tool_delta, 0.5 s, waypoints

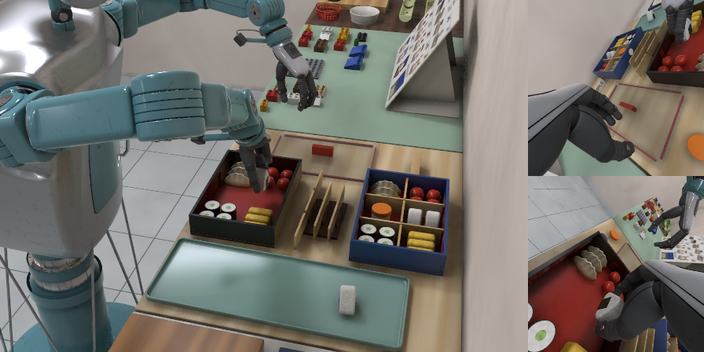R -12 722 1074, 15 98 -11, 26 7 96, 31, tips 15 14 124, 15 75 125, 6 44 69. L 65 679 1337, 0 100 0, -72 0 69, 40, tips 15 -20 124, 21 -74 125, 4 -74 125. Base. Camera 1590, 0 55 83, 100 1 0

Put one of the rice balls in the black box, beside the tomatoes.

R502501509500500500485t500504500i500497500m500500500 L500500500500500500501t500501500i500500500m500501500 B500500500
